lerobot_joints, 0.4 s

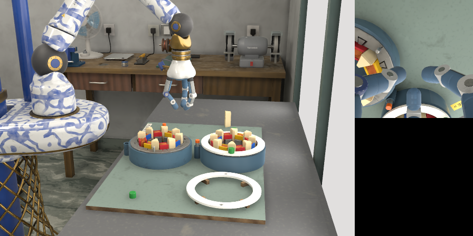R joints -32 28 -47 111 27 52 -42, 477 -45 143, 0 0 -100, 97 23 0, 22, tips 0 -19 146, 16 10 146, -16 9 146. Torso joints 524. Base. Camera 421 -1359 528, 3 95 -31, 100 -4 -1
{"j1.pos": -31.8, "j2.pos": 28.3, "j3.pos": -47.3, "j4.pos": 111.2, "j5.pos": 26.6, "j6.pos": 51.7, "j7.pos": -42.2, "grip.pos": 15, "thumb_x.pos": 0.0, "thumb_y.pos": -19.0, "thumb_z.pos": 146.2, "index_x.pos": 16.3, "index_y.pos": 9.6, "index_z.pos": 146.5, "middle_x.pos": -16.2, "middle_y.pos": 9.3, "middle_z.pos": 146.1, "t1.pos": 524.2, "forward.pos": 0.0, "left.pos": 0.0, "turn_left.pos": 0.0}

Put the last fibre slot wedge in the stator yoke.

{"j1.pos": -33.6, "j2.pos": 40.2, "j3.pos": -43.8, "j4.pos": 91.8, "j5.pos": 31.1, "j6.pos": 60.5, "j7.pos": -24.2, "grip.pos": 16, "thumb_x.pos": 0.0, "thumb_y.pos": -19.1, "thumb_z.pos": 146.2, "index_x.pos": 16.7, "index_y.pos": 9.6, "index_z.pos": 146.4, "middle_x.pos": -15.9, "middle_y.pos": 9.3, "middle_z.pos": 146.0, "t1.pos": 524.2, "forward.pos": 0.1, "left.pos": 0.0, "turn_left.pos": 0.0}
